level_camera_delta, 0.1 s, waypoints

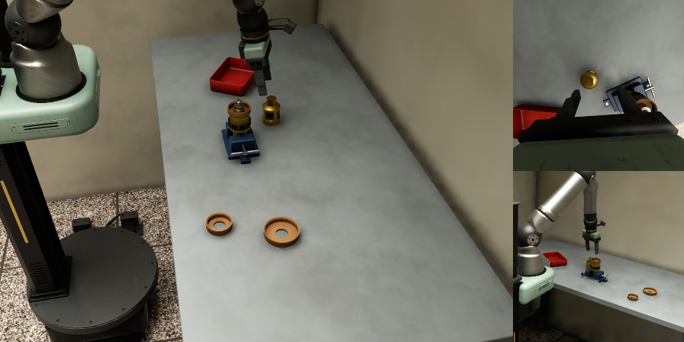R 18 701 1181, 17 98 -6, -15 -3 -99, 69. Camera 833, 0 64 77, 100 0 0

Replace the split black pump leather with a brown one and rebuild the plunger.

R482486482495512489501
